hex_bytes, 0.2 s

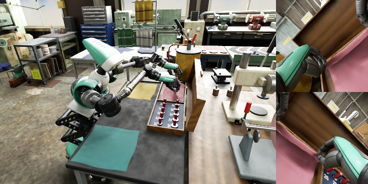R 217 521 980, 42 90 -11, 89 -43 -11, 0, tips 16 43 122, 23 58 124, 6 56 125, -10 43 56, -22 42 51. L 270 523 1168, 42 90 -11, -83 43 35, 0, tips 16 -42 122, 24 -57 124, 6 -55 124, -10 -43 56, -22 -42 51. Base. Camera 606, -2 47 88, 100 3 0

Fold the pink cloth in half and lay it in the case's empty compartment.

81573D81382A803800FFF80080080080080080080080080080080080080080080081A8C18137D68097FBFFF800800800800800800800800800800800800800800800800800800
